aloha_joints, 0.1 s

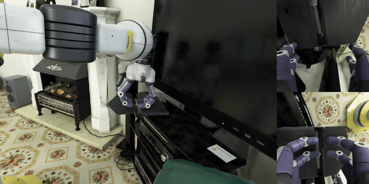R joints 87 -8 -91 52 -86 90 62, 741 145 34, -14 1 -99, -99 4 14, 29, tips 30 -28 211, 29 27 211, -29 27 211, -29 -27 210. L joints 57 47 -53 99 -115 91 -152, 774 388 20, 19 -9 -98, -95 23 -21, 202, tips 29 117 235, 29 -117 235, -29 -117 235, -29 117 235. Torso joints 387. Camera 617 -678 413, 16 93 -34, 99 -16 3
[1.003, 0.815, -0.930, 1.734, -2.007, 1.595, -2.651, 1.00, 0.029, 0.117, 0.235, 0.029, -0.117, 0.235, -0.029, -0.117, 0.235, -0.029, 0.117, 0.235, 1.510, -0.137, -1.596, 0.915, -1.506, 1.567, 1.090, 0.14, 0.030, -0.028, 0.211, 0.029, 0.027, 0.211, -0.029, 0.027, 0.211, -0.029, -0.027, 0.210, 0.387]

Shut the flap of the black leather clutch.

[1.013, 0.800, -0.942, 1.712, -2.004, 1.621, -2.651, 0.96, 0.029, 0.117, 0.235, 0.029, -0.109, 0.237, -0.029, -0.117, 0.235, -0.029, 0.117, 0.234, 1.549, -0.073, -1.608, 1.124, -1.552, 1.529, 1.234, 0.20, 0.030, -0.034, 0.211, 0.029, 0.034, 0.211, -0.029, 0.033, 0.211, -0.029, -0.034, 0.210, 0.387]
